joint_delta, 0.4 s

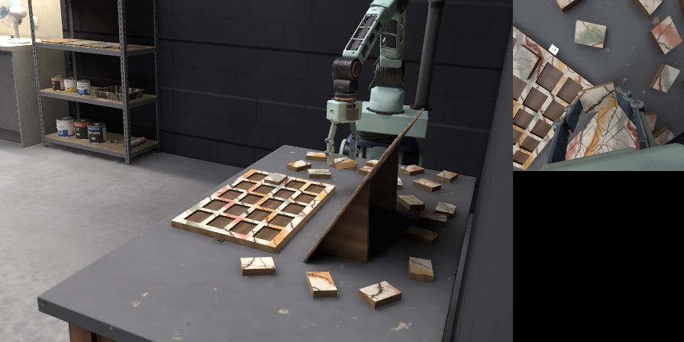R joints 0 34 -16 100 16 47 -70, 531 -94 115, 4 4 -100, -72 70 1, 74. Torso joints 368. Base. Camera 2089 93 599, -90 -27 -33, -30 95 4

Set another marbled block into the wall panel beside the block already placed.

R641615555307431579164495 B500500500
